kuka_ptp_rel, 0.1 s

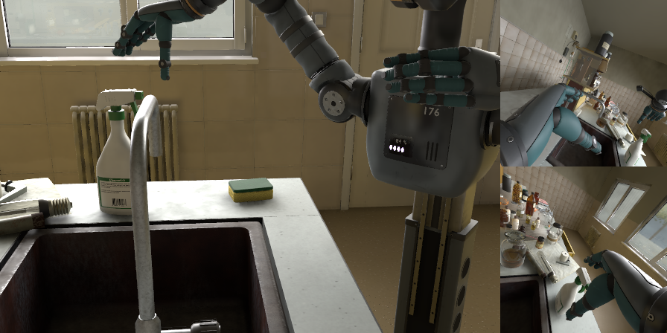R joints -7 140 25 97 -95 97 -78, 415 -416 1238, 22 -27 -94, 12 -94 31, 96, tips 15 -12 123, 21 106 124, 4 106 125, -13 107 122, -28 104 102. L joints 45 44 5 140 -104 66 -98, 361 73 1254, 17 -95 -26, -92 -5 -39, 96, tips 15 12 123, 21 -106 124, 4 -106 125, -13 -107 122, -28 -104 102. Torso joints 707. Camera 1033 355 1370, -73 -60 -33, -64 77 1

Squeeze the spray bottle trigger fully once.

R: PTP_REL {A1 -2.51, A2 -0.12, A3 1.00, A4 -0.82, A5 -1.65, A6 1.37, A7 -2.55}
L: PTP_REL {A1 -0.26, A2 -0.03, A3 0.11, A4 0.09, A5 -0.02, A6 -0.06, A7 -0.10}
